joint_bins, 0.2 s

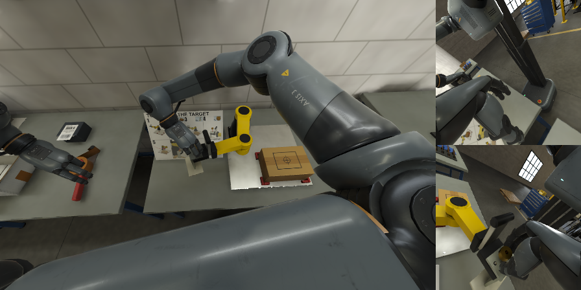R joints 96 16 -111 65 -51 97 29, 427 13 326, 1 -12 -99, -88 -48 5, 29, tips 15 23 124, 26 71 125, 6 67 124, -13 41 58. L joints 44 98 -60 100 134 -86 -114, 396 422 353, -2 -1 -100, 51 86 -2, 77, tips 17 0 124, 28 -93 125, 6 -93 125, -13 -41 66. Torso joints 827. Base. Head -13 58. Camera 117 -15 827, 52 -12 -85, -22 -98 0

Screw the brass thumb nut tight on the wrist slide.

144 115 121 137 104 136 66 78 128 128 128 128 128 128 128 128 128 128 128 128 129 129 129 129 129 127 129 204 128 128 128 128 128 128 128 128 128 128 128 128 125 128 128 128 128 128
